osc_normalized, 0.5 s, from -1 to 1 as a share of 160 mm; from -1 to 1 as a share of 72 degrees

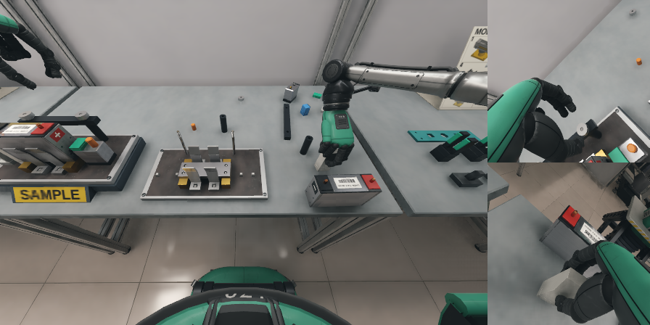R 450 -255 61, 0 1 -100, -100 -10 0, 23, tips 15 27 124, 24 64 125, 6 65 125, -9 40 60, -21 40 54. L 494 437 274, 0 0 -100, -98 17 0, 36, tips 15 -21 124, 24 -72 125, 7 -72 126, -10 -40 66, -22 -39 59. Base. Head 0 45. Camera 136 0 435, 61 0 -79, 0 -100 0

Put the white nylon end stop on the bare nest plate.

[-0.004, 0.000, 0.184, 0.000, 0.000, 0.000, 0.83, 0.000, 0.006, -0.002, 0.000, 0.000, 0.000, 0.000, 0.000, 0.000, -0.005, 0.010, -0.011, -0.004, 0.012, -0.015, 0.000, 0.000, 0.000, 0.000, 0.000, 0.000, 0.24, 0.000, 0.000, 0.000, 0.000, 0.000, 0.000, 0.000, 0.000, 0.000, 0.000, 0.000, 0.000, 0.000, 0.000, 0.000, 0.000, 0.000, 0.000, 0.000, 0.000]
